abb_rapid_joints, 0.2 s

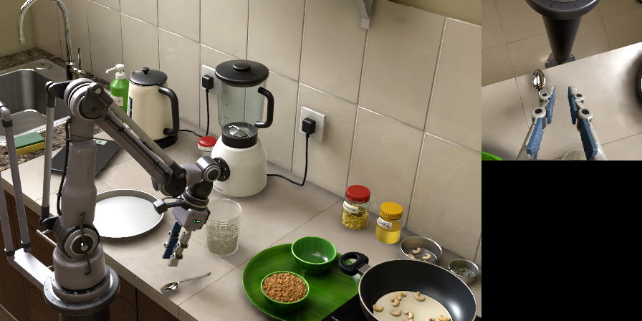R joints 17 9 144 0 114 0, 214 -63 60, -39 12 -91, 29 96 0, 22. Camera -657 -1071 1110, 64 58 -51, 69 -73 3
MoveAbsJ [16.7,8.9,143.6,0.2,114.0,0.4], vmax, fine, tool0;
g_MoveTo 22.0;

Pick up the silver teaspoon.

MoveAbsJ [20.5,10.8,141.7,-3.2,113.8,-8.0], vmax, fine, tool0;
